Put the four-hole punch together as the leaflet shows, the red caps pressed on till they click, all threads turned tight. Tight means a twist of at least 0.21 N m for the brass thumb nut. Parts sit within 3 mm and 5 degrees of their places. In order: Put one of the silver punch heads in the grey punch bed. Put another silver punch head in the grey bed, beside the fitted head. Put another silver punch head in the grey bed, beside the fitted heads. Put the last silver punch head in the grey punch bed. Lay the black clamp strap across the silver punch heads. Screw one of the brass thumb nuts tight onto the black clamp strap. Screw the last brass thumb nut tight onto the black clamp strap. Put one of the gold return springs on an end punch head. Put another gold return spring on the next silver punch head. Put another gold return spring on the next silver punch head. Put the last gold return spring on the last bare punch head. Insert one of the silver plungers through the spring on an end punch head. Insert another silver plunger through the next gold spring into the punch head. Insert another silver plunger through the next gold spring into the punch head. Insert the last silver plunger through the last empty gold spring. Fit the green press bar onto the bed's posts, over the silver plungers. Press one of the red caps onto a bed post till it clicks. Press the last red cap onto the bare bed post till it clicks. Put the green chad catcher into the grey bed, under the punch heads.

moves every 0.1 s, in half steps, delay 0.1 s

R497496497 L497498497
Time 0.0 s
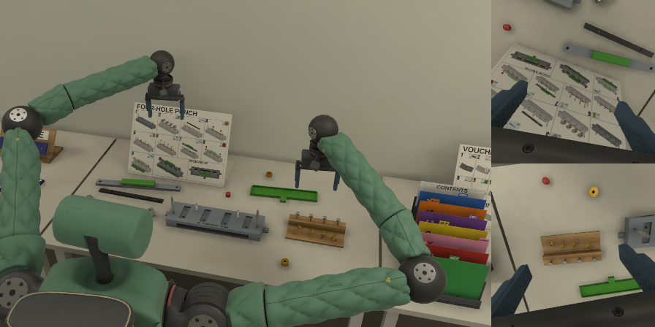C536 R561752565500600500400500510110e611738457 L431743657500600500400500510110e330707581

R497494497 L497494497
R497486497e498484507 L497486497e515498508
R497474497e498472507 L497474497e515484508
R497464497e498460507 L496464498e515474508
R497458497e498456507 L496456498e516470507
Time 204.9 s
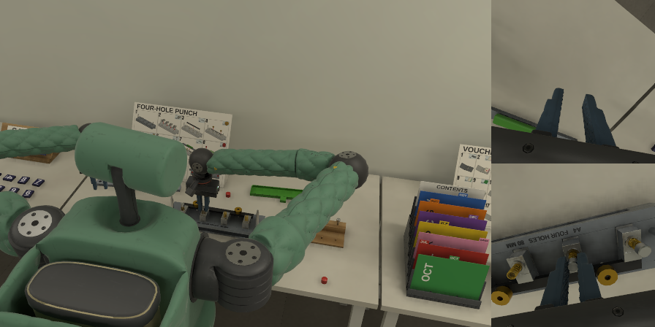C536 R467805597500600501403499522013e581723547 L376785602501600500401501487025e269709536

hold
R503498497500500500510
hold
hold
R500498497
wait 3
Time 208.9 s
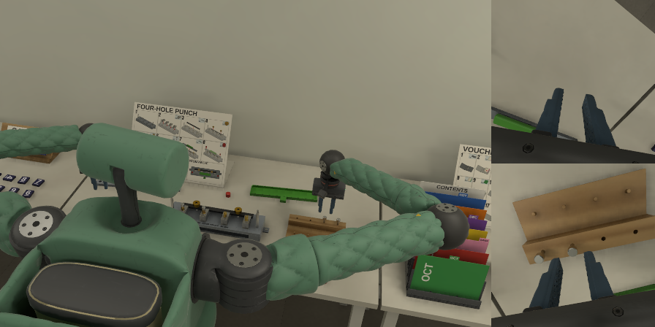C536 R578804595500600500402500522029e630719483 L376785602500600500401500487025e269709536

hold
hold
R502518499
R503536497
R502542496
R500536497
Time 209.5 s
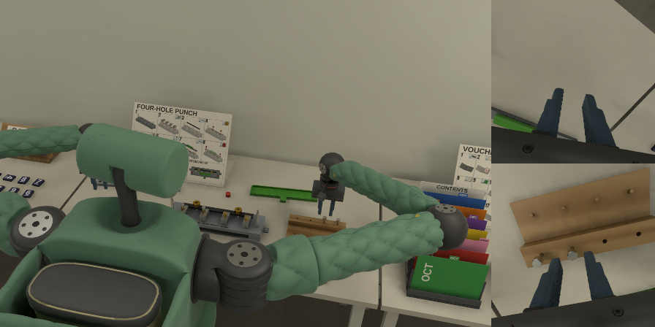C536 R578808595500600500402500522029e629720483 L376785602500600500401501487025e269709536

R499522498
hold
hold
hold
R500496497500500500472
hold
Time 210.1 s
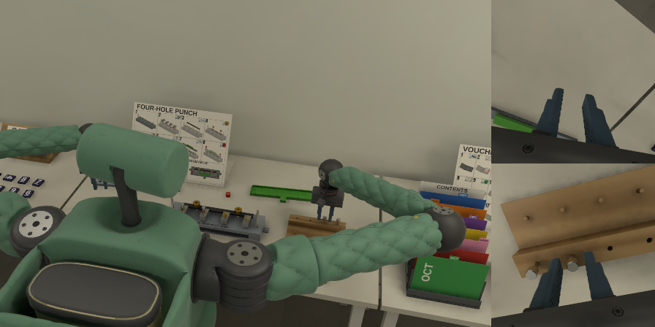C536 R578813595500600500402500522029e629722484 L376785602500600500401501487025e269709536

hold
hold
hold
hold
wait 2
R499474498
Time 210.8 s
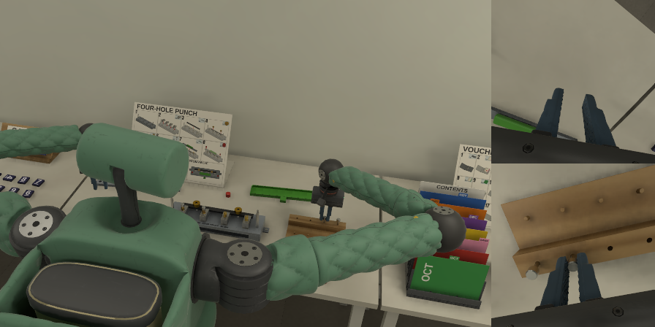C536 R578813595500600500402500522013e629722484 L376785602500600500401500487025e269709536

R499452498e498482507
R496442498
R485444497
R458458496
R429468497
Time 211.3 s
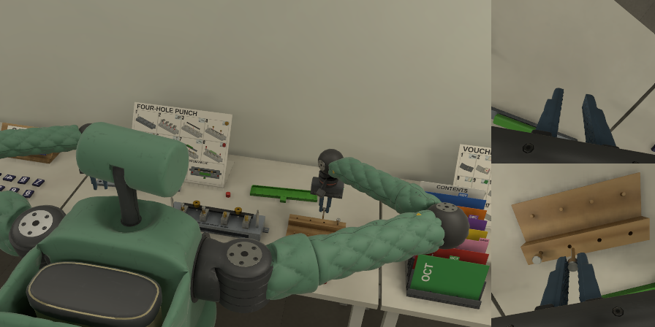C536 R576802595500600500402500522013e630718483 L376785602500600500401500487025e269708536

R397474495e478492555
R378476495e472492566
R370478494e467496572
R371478493e461500577
R373482492e456500581
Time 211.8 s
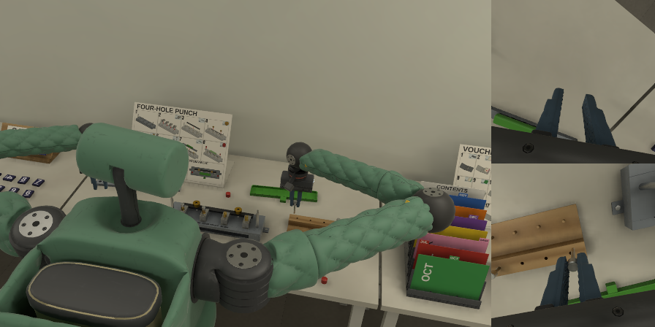C536 R546796594500600500402500522013e625716495 L376785602500600500401501487025e269709536

R374482493e452500582
R374482493e447500583
R370484491e440502587
R371486493e435504588
R377488493501500502500e433506582
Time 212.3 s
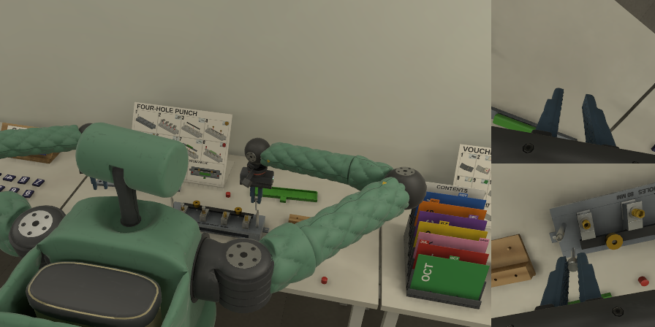C536 R511792594500600500402500522013e612714516 L376785602501600500401501487025e269709536

R390492493e435506575
R405498493e437508565
R441508495e458510543
R471516496
R493512498
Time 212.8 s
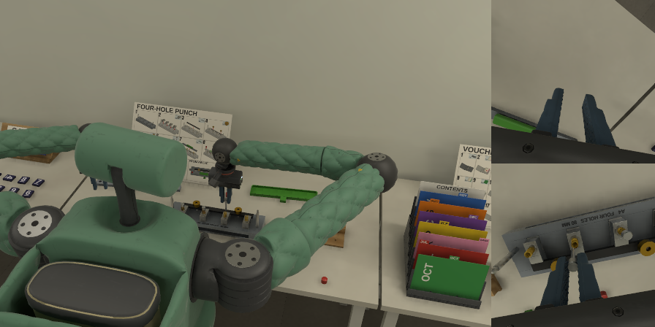C536 R487792593500600500402500522013e598715534 L376785602501600500401501487025e269709536

hold
hold
hold
hold
hold
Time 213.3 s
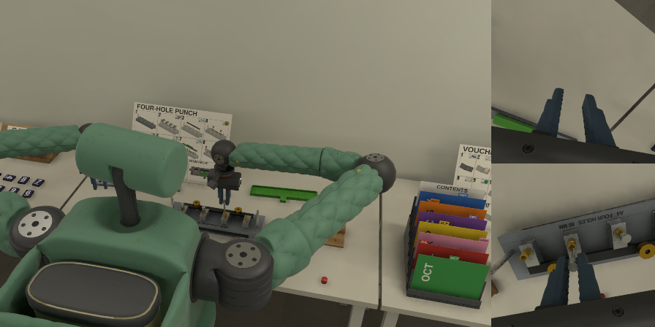C536 R486794593500600500402500522013e597716535 L376785602501600500401501487025e269709536

R503498497
R505498496
hold
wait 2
R500498497
R500504497
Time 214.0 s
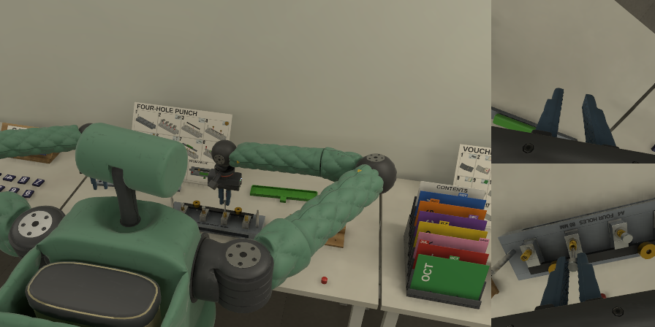C536 R487794593500600500402500522013e597716534 L376785602501600500401501487025e269709536

R502508499
R502508499
R500508497
R502508496
R503508497
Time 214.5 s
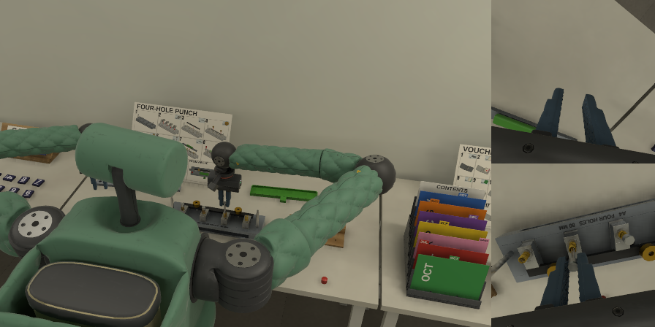C536 R487796593500600500402500522013e597717535 L376785602501600500401501487025e269709536

R502508499
R500508497
R500508497
R502508499
R502508499
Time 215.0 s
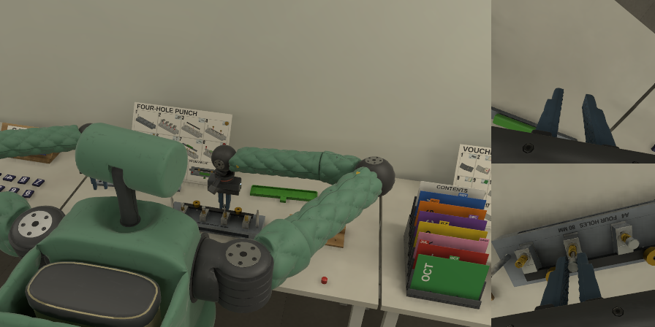C536 R487799593500600500402500522013e596719535 L376785602501600500401501487025e269709536

R503508497
R503508497
R502506499
R500506497
R500508497
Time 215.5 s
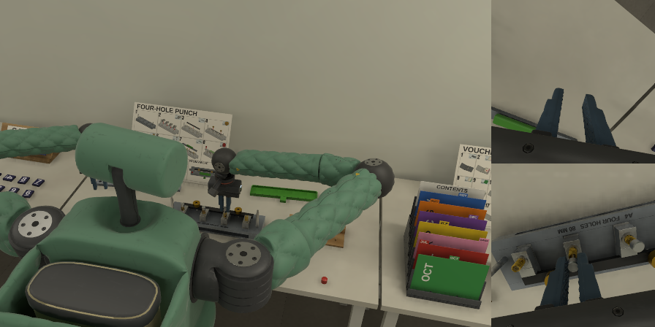C536 R487802593500600500402500522013e596721535 L376785602501600500401501487025e269709536

R500510497
R502508499
R503508497
hold
R500496497
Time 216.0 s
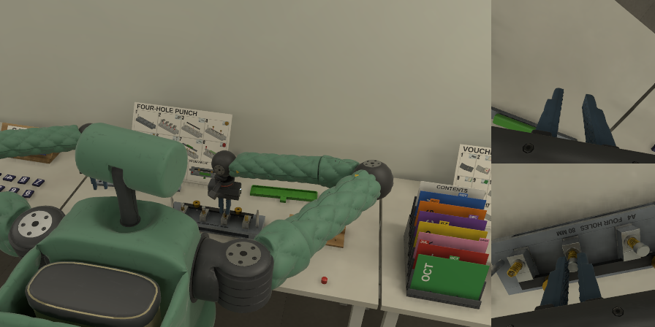C536 R487804593500600500402500522013e596722535 L376785602501600500401501487025e269709536

hold
R502498499
hold
hold
hold
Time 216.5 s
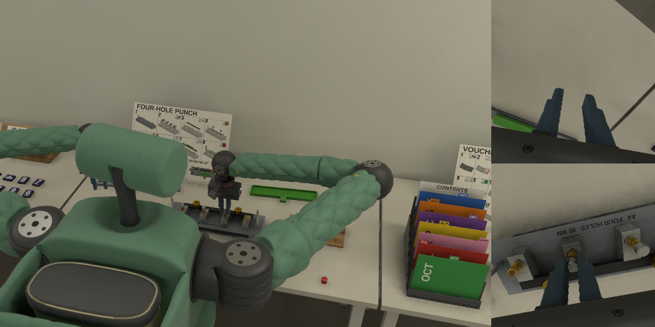C536 R487804593500600500402500522013e596722535 L376785602501600500401501487025e269709536

R500498497500500500510
hold
hold
hold
hold
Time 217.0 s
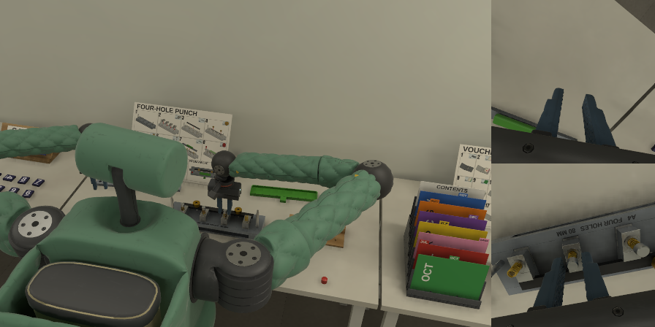C536 R487805593500600500402500522023e596722535 L376785602501600500401501487025e269709536

hold
R506472498
R512448498500500500506
R531436497
R556436498
R591446499498504501500
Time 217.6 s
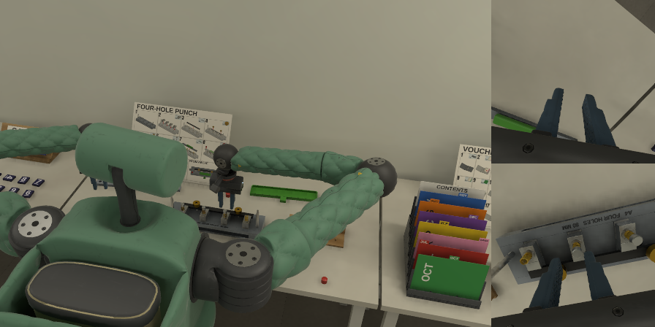C536 R490796593500600500402500522029e599718532 L376785602501600500401501487025e269709536

R614466499498506501500e558488433
R629488499500508500500e562494425
R631502500502510499500e558500423
R629512499500512500500e550506426
R631516497499512498500e546512427
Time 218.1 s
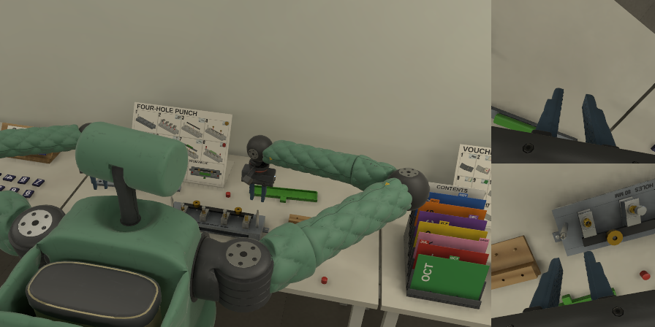C536 R519789593499600500404499528029e615714512 L376785602501600500401501487025e269708536

R633514500499512498500e542512431
R631516500500512500500e536510434
R629516499502510499500e530508439
R632516499502510499500e526508441
R629518499500510500500e520508452
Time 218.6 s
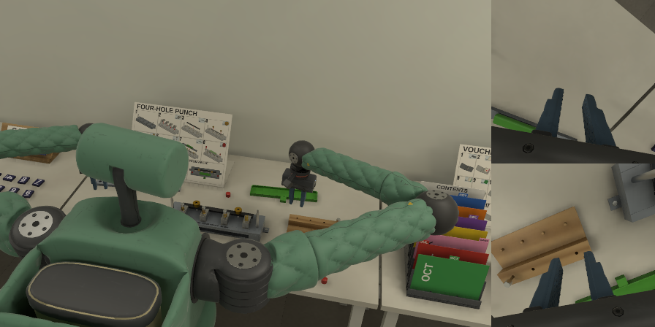C536 R554794593499600500407500538029e627716491 L376785602501600500401501487025e269709536

R625520500500510500500
R618522500500510497500
R597524500500508497500
R561524498
R533524499
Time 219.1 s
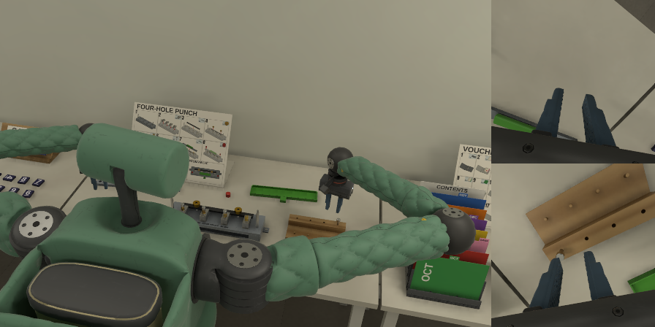C536 R586800592500600500411500546029e632718477 L376785602500600500401500487025e269709536

R510514499
hold
hold
hold
hold
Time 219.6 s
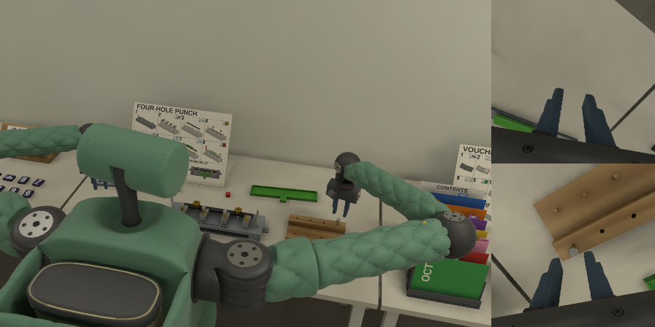C536 R591804592500600500411500546029e632719476 L376785602500600500401500487025e269709536

hold
R496496498
hold
hold
hold
R500516497
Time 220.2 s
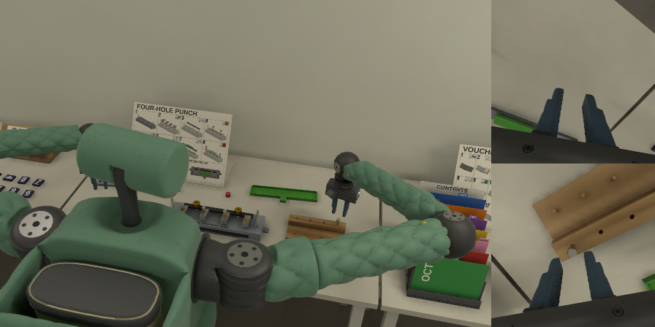C536 R590804592500600500411500546029e632719476 L376785602500600500401500487025e269709536

R500536497
R500544497e492512522
R502534499
R502518499
hold
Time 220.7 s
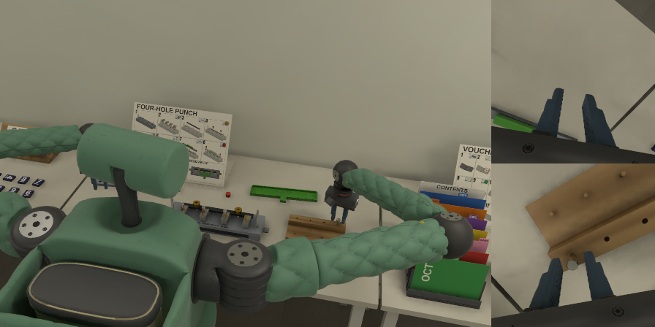C536 R590813592500600500411500546029e631721478 L376785602500600500401500487025e269709536

hold
hold
R500498497501500502472
hold
hold
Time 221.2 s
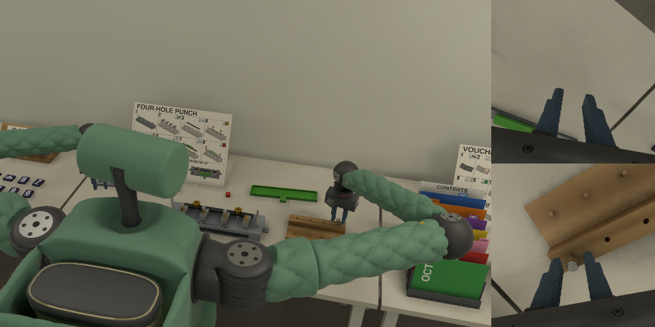C536 R590813592500600500411500546016e631721477 L376785602500600500401500487025e269709536

hold
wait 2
R499472498
R499448498
R493432498
R482428497
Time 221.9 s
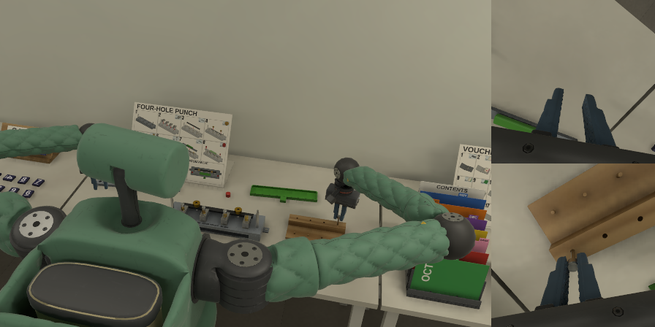C536 R590808592500600500411499546012e632720476 L376785602500600500401500487025e269709536

R455430496499498498500
R425436495499494498500e491480533
R397446492500490500500e485480544
R381452492498488501500e481486555
R373458489498488501500e476488565 Le506496510
